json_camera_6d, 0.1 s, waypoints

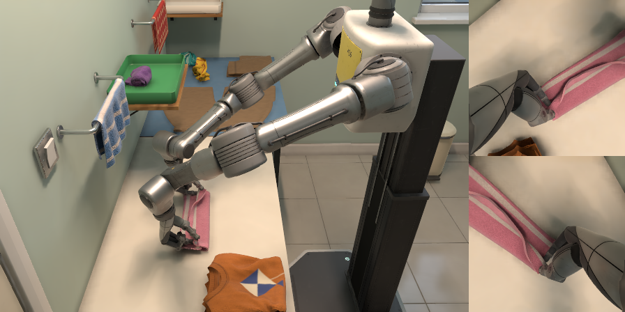R -133 124 1481, 77 42 49, -63 64 44, 3, tips 16 37 134, 17 64 135, 6 48 76, -11 43 68. L -131 260 1281, 77 47 43, 63 -64 -43, 3, tips 16 -37 134, 17 -64 135, 6 -47 76, -10 -44 70. Base. Camera 984, -1 -82 -57
{"right": {"position": [-0.133, 0.124, 1.481], "rotation": [0.128, 0.641, -0.757, -0.631, 0.641, 0.436], "gripper": 0.003, "thumb": [0.016, 0.037, 0.134], "index": [0.017, 0.064, 0.135], "middle": [0.006, 0.048, 0.076], "ring": [-0.011, 0.043, 0.068]}, "left": {"position": [-0.131, 0.260, 1.281], "rotation": [-0.071, -0.604, 0.794, 0.634, -0.642, -0.431], "gripper": 0.003, "thumb": [0.016, -0.037, 0.134], "index": [0.017, -0.064, 0.135], "middle": [0.006, -0.047, 0.076], "ring": [-0.010, -0.044, 0.070]}, "base": [0.000, 0.000, 0.000]}

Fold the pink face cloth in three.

{"right": {"position": [-0.131, 0.123, 1.481], "rotation": [0.128, 0.641, -0.757, -0.634, 0.639, 0.434], "gripper": 0.008, "thumb": [0.015, 0.034, 0.134], "index": [0.016, 0.066, 0.135], "middle": [0.006, 0.047, 0.079], "ring": [-0.011, 0.044, 0.071]}, "left": {"position": [-0.130, 0.259, 1.280], "rotation": [-0.070, -0.600, 0.797, 0.639, -0.641, -0.426], "gripper": 0.009, "thumb": [0.016, -0.035, 0.134], "index": [0.017, -0.066, 0.135], "middle": [0.006, -0.047, 0.078], "ring": [-0.010, -0.044, 0.071]}, "base": [0.000, 0.000, 0.000]}
